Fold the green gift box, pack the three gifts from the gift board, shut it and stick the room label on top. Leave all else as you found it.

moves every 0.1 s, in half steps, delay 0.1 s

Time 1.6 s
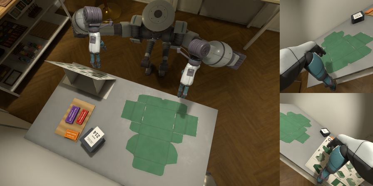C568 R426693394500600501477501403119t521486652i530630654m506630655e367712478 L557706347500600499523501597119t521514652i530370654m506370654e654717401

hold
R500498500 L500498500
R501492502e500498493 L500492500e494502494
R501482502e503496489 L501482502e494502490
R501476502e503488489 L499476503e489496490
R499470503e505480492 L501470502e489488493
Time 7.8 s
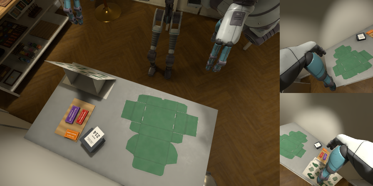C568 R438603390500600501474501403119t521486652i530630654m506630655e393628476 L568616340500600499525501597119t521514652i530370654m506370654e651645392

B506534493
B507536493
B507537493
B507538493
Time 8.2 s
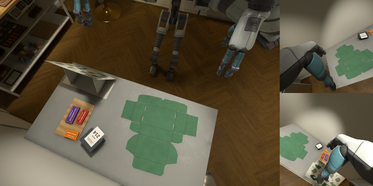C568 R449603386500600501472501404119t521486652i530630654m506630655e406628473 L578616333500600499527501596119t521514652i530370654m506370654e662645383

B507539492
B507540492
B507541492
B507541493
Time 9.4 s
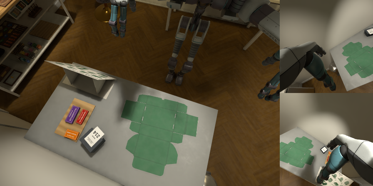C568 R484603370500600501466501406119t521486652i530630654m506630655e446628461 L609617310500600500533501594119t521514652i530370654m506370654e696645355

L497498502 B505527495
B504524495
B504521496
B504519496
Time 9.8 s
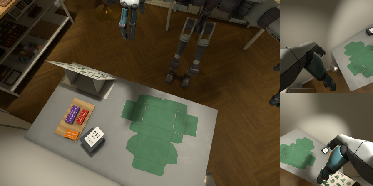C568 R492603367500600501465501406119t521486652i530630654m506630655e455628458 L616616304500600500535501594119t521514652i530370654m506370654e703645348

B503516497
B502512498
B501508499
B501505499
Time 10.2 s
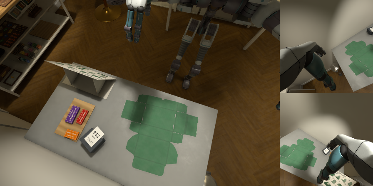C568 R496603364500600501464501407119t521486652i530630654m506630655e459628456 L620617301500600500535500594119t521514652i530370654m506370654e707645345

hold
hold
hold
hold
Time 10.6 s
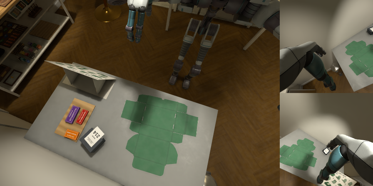C568 R496603364500600501464501407119t521486652i530630654m506630655e460628456 L620616301500600499535501593119t521514652i530370654m506370654e707645344

hold
hold
Lt511494502i500495498m500498500
Lt549464500i502486494m500486498
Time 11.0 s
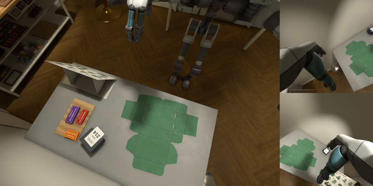C568 R496603364500600501464501407119t521486652i530630654m506630655e460628456 L620616301500600499535501594119t522514652i530370654m506370654e707645344

Lt572427482i505468481m500467491
Lt557400457i507459470m500458483
Lt505397443m501464480
Lt478432459i503485485m501475481
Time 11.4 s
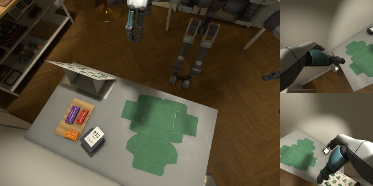C568 R496603364500600501464501407119t521486652i530630654m506630655e460628456 L620616301500600499535501594071t603424623i535335633m506329642e707645344

Lt475468482i501493493m500487488
Lt487490496i500497497m500494494
Lt493496499i501494493
L499502498t495497498
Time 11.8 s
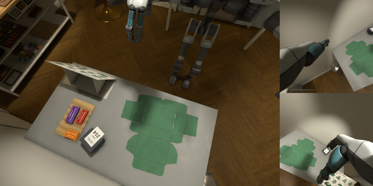C568 R496603364500600501464501407119t521486652i530630654m506630655e460628456 L620616301500600499535501594035t576374593i537327625m506311626e707645344

L498506497502504499500t498499499
L497516490503508498500t499499499i500500499
L495526484505514497500
L496536477507520496500i500500499e492528495
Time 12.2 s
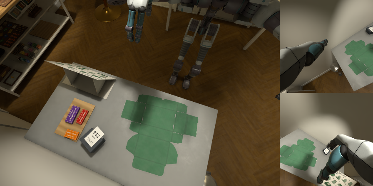C568 R496603364500600501464501407119t521486652i530630654m506630655e460628456 L620619300501600501539499592033t573372592i537327624m506310626e706647344

L494544471508524498500i500495494e490536494
L492556467510528497500e487544494
L492566463510534497500e488548496
L490578459509538499500e488554496
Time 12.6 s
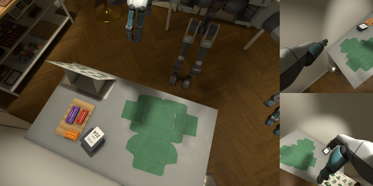C568 R496603364500600501464501407119t521486652i530630654m506630655e460628456 L618629294505600507556492582034t573372592i537325623m506310626e704655343

L492586456508540502500i500500499e489558497
L493598453508542502500e488566500
L495606452508544505500i500500499e487568501
L495616452507544508500i501495494e487574505
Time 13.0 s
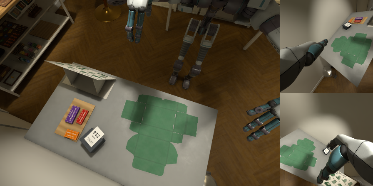C568 R496603364500600501464501407119t521486652i530630654m506630655e460628456 L616648284507599511578488561032t573372592i537328626m506310626e701668343

L496624451505542513500e489578509
L497628453502542515500e488578512
L500636458500540516500
L501640462498536520500i500500499
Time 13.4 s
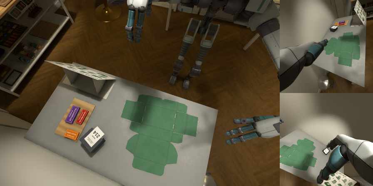C568 R496603364500600501464501407119t521486652i530630654m506630655e460628456 L615674274502599513594494532034t573372592i537325623m506310626e698685345

L505642465496532521500
L508642470494530522500i500500499
L509640476493526520500i501495494
L509638480493522520500
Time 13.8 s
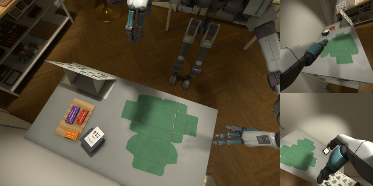C568 R496603364500600501464501407119t521486652i530630654m506630655e460628456 L616704267489599512599510509032t573372592i537329627m506310626e698700349

L510630485491518520500
L511622491490514518500i500496495
L513610495490510515500i500500499
L512600497491508512500
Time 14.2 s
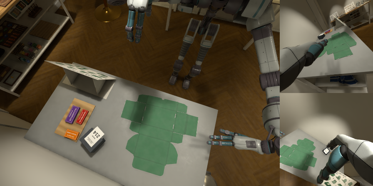C568 R496603364500600501464501407119t521486652i530630654m506630655e460628456 L617731264476597508597524495034t573372592i537326623m506310626e697712355

L512584500493506511500i500500499
L510570501493504509500i501494493
L508552502496502505500i501494492
L505534501498502504500
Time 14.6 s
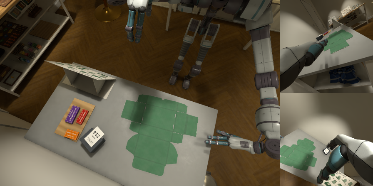C568 R496603364500600501464501407119t521486652i530630654m506630655e460628456 L619748264469595504594531490033t573372592i537327625m506310626e697719359

L503518501
L500506500i500500499
hold
Li500496495
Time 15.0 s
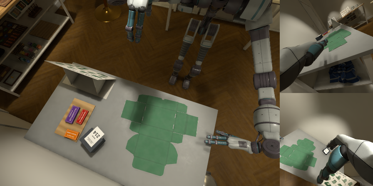C568 R496603364500600501464501407119t521486652i530630654m506630655e460628456 L620752264468595504594533489032t573372592i537328626m506310626e696720359

hold
hold
R502502499
R504506495500500496500
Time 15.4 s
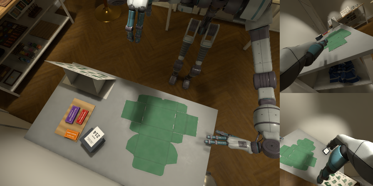C568 R496603364500600501464501407119t521486652i530630654m506630655e460628456 L620751264468595504594532489033t573372592i537326624m506310626e696720359

R509510488500500493500
R513514483499500491500
R517518478499500487500
R521524476500500484500
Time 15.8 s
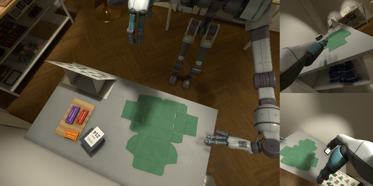C568 R499605362506600500464502407119t521486652i530630654m506630655e460630454 L620751264468595504594532489033t573372592i537326624m506310626e696720359

R526528473500502481500e499518491
R530530468500502477500e499518491
R533534466500502472500e500524488
R539538463500502469500e498530489
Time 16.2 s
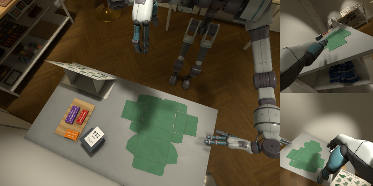C568 R505611355521598501464508407119t521486652i530630654m506630655e460634451 L620751264468595504594532489033t573372592i537326624m506310626e696720359

R542542461501504467500
R545542459504506463500
R548542460506506459500
R552544458508508455500e503540482
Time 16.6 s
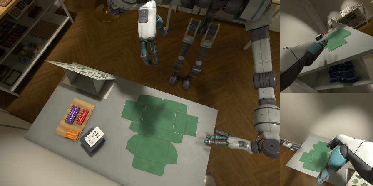C568 R515619347544590501464519409119t521486652i530630654m506630655e460642447 L620751264468595504594532489033t573372592i537326624m506310626e696720359

R554546458509510453500e502546485
R554544458511512449500e502550487
R553544459516512444500e504558484
R553540459519514442500e505558485
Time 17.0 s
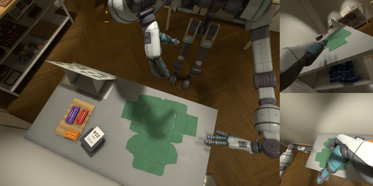C568 R528628338572569503468539414119t521486652i530630654m506630655e461652444 L620752264468595504594532489033t573372592i537326624m506310626e696720360

R552540458522516440500e506562487
R547540458526518438500e507566489
R542540457529520436500e508570493
R536538455534520433500e510572494
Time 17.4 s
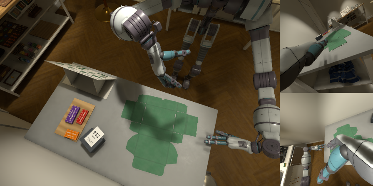C568 R540634329595531502481564426119t521486652i530630654m506630655e463665441 L620752264468595504594532489033t573372592i537326624m506310626e696720359

R529540455538522431500e511574496
R518542452542522430500e513576499
R510546450546522428500e515578502
R503548450550522428500
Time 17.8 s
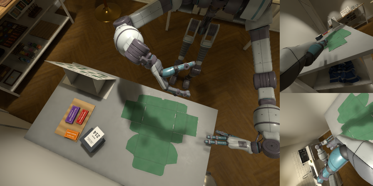C568 R545641319598483488509586449119t521486652i530630654m506630654e466681440 L620751264468595504594532489033t573372592i537326624m506310626e696719359

R496554451555520425500
R489552455560520420500
R486550462564518415500
R482544469566514412500
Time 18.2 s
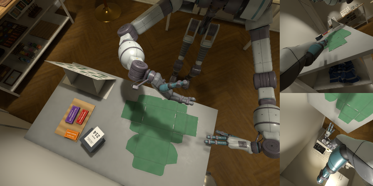C568 R543650307572444459553583481119t521486652i530630654m506630654e470697442 L620752264468595504594532489033t573372592i537326624m506310626e696719360

R478542476570508407500
R476540479571504404500
R475542482571500404500
R476548484569498405500
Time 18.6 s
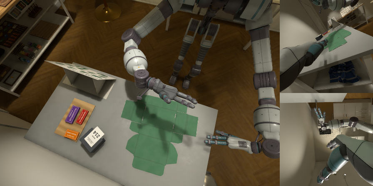C568 R536658300527441424594532508119t521486652i530630654m506630654e474711447 L620751264468595504594532489033t573372592i537326624m506310626e696719360

R477552486567494406500
R480558486566492407500
R485564490564490408500
R490572494564488408500
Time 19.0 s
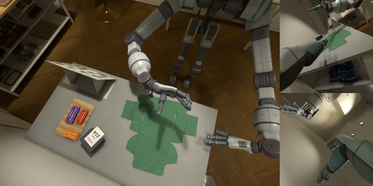C568 R531672296501477403591460511119t521486652i530630654m506630654e478721453 L620751264468595504594532489033t573372592i537326624m506310626e696719360

R495574499562488409500
R499576503560490413500
R504578507558492417500
R505578509555494421500
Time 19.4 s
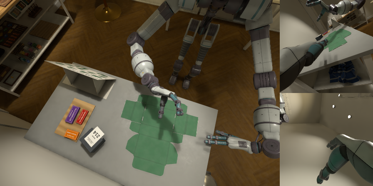C568 R530690296509521403546413485119t521486652i530630654m506630654e481729458 L620751264468595504594532489033t573372592i537326624m506310626e696719360

R505574509554498426500e517532520
R502570511552502434500
R497564511549506445500
R494558513547508453500e496500512
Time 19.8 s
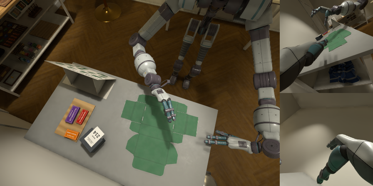C568 R531707299529547417498413450119t521486652i530630654m506630654e484733462 L620752264468595504594532489033t573372592i537326624m506310626e696720359

R492554514544512460500e492494510
R490550515540514465500e492494510
R493546516537514469500e495496508
R492542519534514471500e494496506
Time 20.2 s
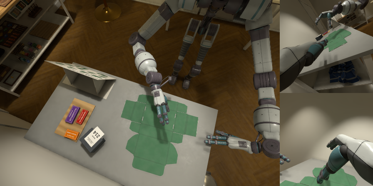C568 R530719302539561431470437428119t521486652i530630654m506630654e482733464 L620751264468595504594532489033t573372592i537326624m506310626e696720359

R492540519530514473500e492496507
R493540520530514475500e492496507
R492534519527514479500e493494504
R492530519525514480500e495494503
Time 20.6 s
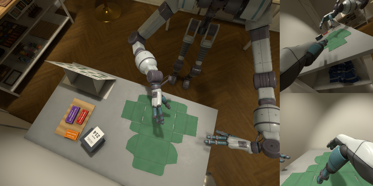C568 R529727307545567441452462421119t521486652i530630654m506630654e481732466 L620751264468595504594532489033t573372592i537326624m506310626e696720359

R494528517522512482500e496496505
R496524516519512484500e496496505
R496520516516510488500e495496503
R497516514514508492500e497498502
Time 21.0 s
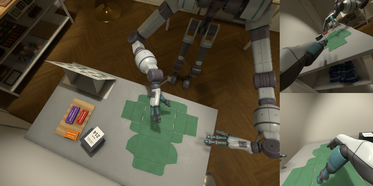C568 R528733311549569446441481422119t521486652i530630654m506630654e480731467 L620751264468595504594532489033t573372592i537326624m506310626e696720359

R497512511512508493500e498498501
R498510508509506495500e498498501
R499508505505504497500e498498501
R499506503503502498500
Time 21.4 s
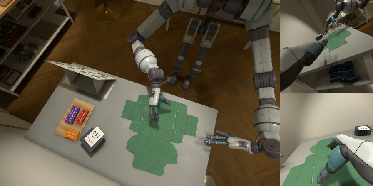C568 R527736313550570449436490424119t521486652i530630654m506630654e480731467 L620751264468595504594532489033t573372592i537326624m506310626e696720359

hold
hold
R504540484
R508578467
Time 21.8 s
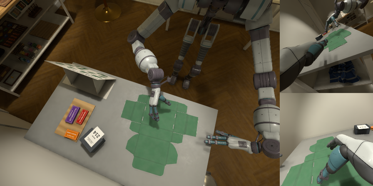C568 R527737313550570449436491424119t521486652i530630654m506630654e481732466 L620751264468595504594532489033t573372592i537326624m506310626e696719359

R512596465e537536487
R510584473e530530492
R506568487e523524500
R501550497e516518504
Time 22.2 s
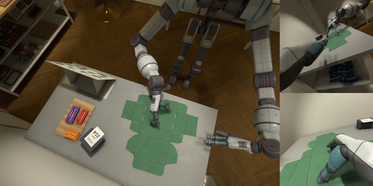C568 R529755307550571450436491424119t521486652i530630654m506630654e487738464 L620752264468595504594532489033t573372592i537326624m506310626e696720359

R501530502e510510506
R507528503t496501500e510514506
R532526518t493500500e516524516
R558526538501504502500t491500500m496498501e526536529
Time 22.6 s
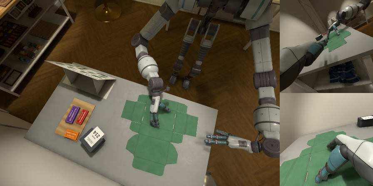C568 R529757308551570450436491423119t528487652i530630654m509633654e488739466 L620751265468595504594532489033t573372592i537326624m506310626e696720360

R576524550t489500499m495494502
R580522552t488497498m495491502
R577524552t487496498m494489502
R576524550t486496498m495488502e532536530
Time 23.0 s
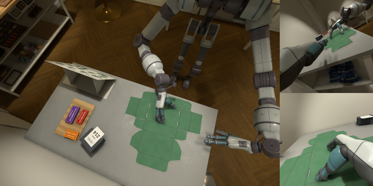C568 R543757317549570448435490425119t527489653i530630654m508637653e494746472 L620751265468595504594533489033t573372592i537326624m506310626e696720360

R577524552t485496497m495487502e533534527
R579526551t485496497m495486502e535534528
R580526552503500501500t485496497m495486503e540534528
R580528552m496486503e541534529
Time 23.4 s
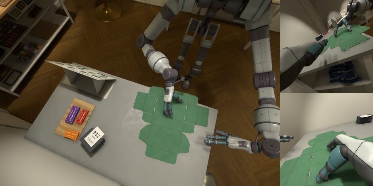C568 R558756328549570448435490425119t524486652i530630654m506634653e500752477 L620751264468595504594532489033t573372592i537326624m506310626e696720359

R580528552t486498498m496486503e542534528
R574528549m496485502
R551530530t486499498m496485502
R526530512t486500498m496485502
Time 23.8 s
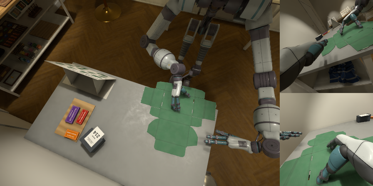C568 R572756338549570448434490425119t523485651i530630654m506633654e506757481 L620751265468595504594532489033t573372592i537326624m506310626e696720359

Rm496485502
Rm496485502
R509524499t486500498m496484502 L502506496500498500500
R508498493 L508518498499496498500
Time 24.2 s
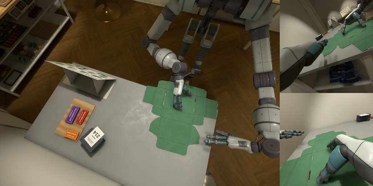C568 R572756338549570448434490425119t522485652i530630654m506632654e507757480 L620751264468595504594532489033t573372592i537326624m506310626e696720360

R504470488t486500498m496484502e495494473 L515534498498492497500
R500464488e492490475 L521540499500492496500
R499474498499500498500t502501501m501506500e495494491 L521542499500490496500
R507492519489504490500t511501502m503512499e512512535 L519540500500490496500
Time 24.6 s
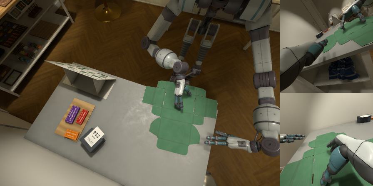C568 R573751336549570449435491425117t508485650i530630654m502616656e506757476 L623758264470595502595530494033t573372592i537326624m506310626e700723363

R515504537480506482500t511501502m503512498 L518544503500492496500
R520508546473508479500t508501501 L514544503499494498500
R520508546472508477500 L507544500
R522508545472508477500m501501500 L503540501
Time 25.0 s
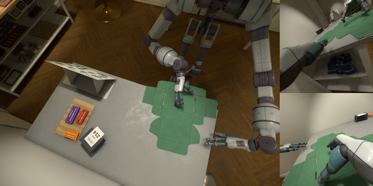C568 R576750343554556437430489429119t521487652i530630654m505630654e515763494 L626767264472596500596528499033t573372592i537326624m506310626e701726365

R519510544475508478500e581532601 L502528499
R520518542476508479500t500499500e588528597 L500522500
R518526538480508482500e590522588 L500522500
R512536523487504489500 L500526500i501497496
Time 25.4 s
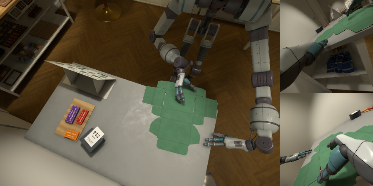C568 R581752351558536426425488435119t521486652i530630654m506630654e531769513 L626772264471596500596529499034t573372592i537325622m506310626e700727366

R505540509 L500528500i501498497
R499528498 Li501499498
L498518501500500493500i500504503
Rt499501500m499500500 L498516501i501501499
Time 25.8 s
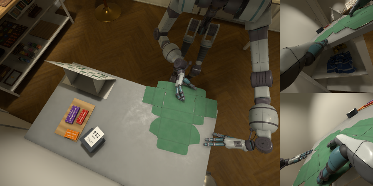C568 R582757353558531424424487437119t522485652i530630654m507630654e536770517 L627774264469595500595531499037t573372592i537322618m507308622e699728366

Rm498500500 Li500504503m500504504
R499506498 L497516499500500493500i501501498m500504505
R500510500492502502500 L495510503501500497500i501504502m500505506
R500516500482502506500t498501500m497500500 L494502506500498504500i501502498m499506507
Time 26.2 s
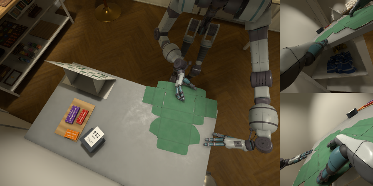C568 R581757353558530424424487437119t523485651i530630654m507630654e539770519 L626775264468595500595532500037t573372592i538321617m507307622e699729367

R501518502477500509500 L495494508501498509500i501503500
R501520502477500509500t497502500 L495490508501498509500i500501501m500505505
R501520502477500509500 L496492505499500505500i500499501m501501501
R500520500479502508500t496502500 Li499499502m501498497
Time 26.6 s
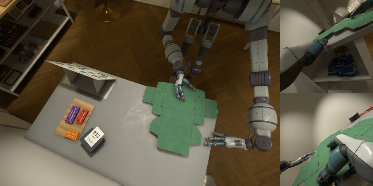C568 R582759354556521420425471440119t523486651i530630654m507630654e557772525 L625773265461592499592539501032t573372592i538324618m506314630e700731369

R500516500487502505500m497500500 Li499501503m500496496
L499502498i499501502
Li500499500m500499499
Rm496499501
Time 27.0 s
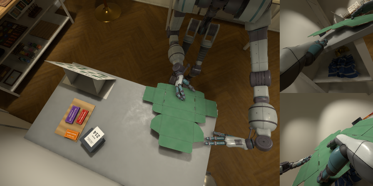C568 R582760354555516418426463443119t522487651i530630654m507631654e568772526 L625773266461592499592539500034t573372592i537324620m506310625e700731369

Rt497502500m496499501
Rt497504500
Rt497505500m496498500
L499504498
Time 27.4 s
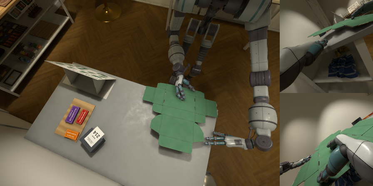C568 R582760354555516418426463443119t522488651i530630654m507632655e568772526 L625773266461592499592539500035t573372592i538323619m506311626e700731369

hold
hold
hold
Rt497502501m495497500
hold
